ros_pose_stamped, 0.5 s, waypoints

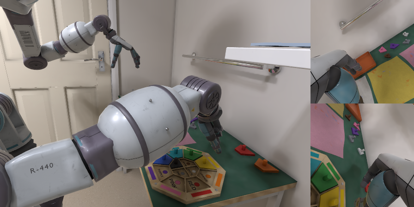R 666 -191 814, 38 -18 -91, 56 82 7, 16, tips 21 33 153, 23 84 155, 9 54 93. L 435 415 1015, 0 0 -100, -100 0 0, 119, tips 21 14 152, 30 -130 154, 6 -130 154. Base. Camera 301 -633 1128, 28 91 -31, 96 -29 3
right_pose: {position: {x: 0.6664, y: -0.1913, z: 0.8142}, orientation: {x: 0.296, y: 0.930, z: -0.030, w: 0.214}}
right_gripper: {position: 0.0156}
right_thumb: {thumb_x: 0.0212, thumb_y: 0.0329, thumb_z: 0.1535}
right_index: {index_x: 0.0230, index_y: 0.0836, index_z: 0.1551}
right_middle: {middle_x: 0.0089, middle_y: 0.0542, middle_z: 0.0929}
left_pose: {position: {x: 0.4350, y: 0.4154, z: 1.0147}, orientation: {x: -0.707, y: 0.707, z: 0.001, w: 0.000}}
left_gripper: {position: 0.1190}
left_thumb: {thumb_x: 0.0214, thumb_y: 0.0135, thumb_z: 0.1519}
left_index: {index_x: 0.0299, index_y: -0.1296, index_z: 0.1536}
left_middle: {middle_x: 0.0058, middle_y: -0.1301, middle_z: 0.1545}
base: {forward: 0.0000, left: 0.0000, turn_left: 0.000}

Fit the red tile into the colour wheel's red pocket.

right_pose: {position: {x: 0.8082, y: -0.1641, z: 0.7987}, orientation: {x: 0.285, y: 0.933, z: -0.045, w: 0.216}}
right_gripper: {position: 0.0168}
right_thumb: {thumb_x: 0.0214, thumb_y: 0.0325, thumb_z: 0.1535}
right_index: {index_x: 0.0229, index_y: 0.0847, index_z: 0.1551}
right_middle: {middle_x: 0.0089, middle_y: 0.0542, middle_z: 0.0923}
left_pose: {position: {x: 0.4351, y: 0.4156, z: 1.0151}, orientation: {x: -0.707, y: 0.707, z: 0.000, w: 0.000}}
base: {forward: 0.0001, left: 0.0000, turn_left: 0.000}
